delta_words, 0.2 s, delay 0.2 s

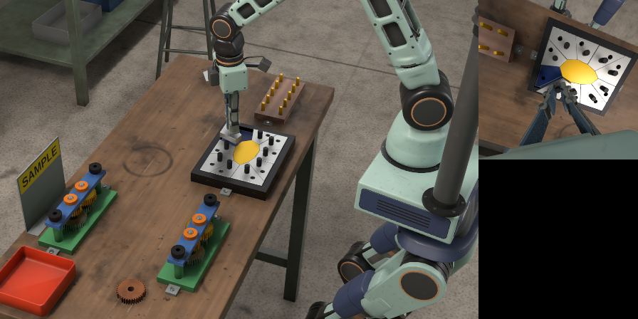R 19 1051 1483, 6 100 2, 26 0 -96, 12. Base. Camera 1126, 2 62 79, 100 -3 0

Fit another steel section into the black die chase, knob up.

R down 12 away 1 tipaway 0 close 12 B500500500
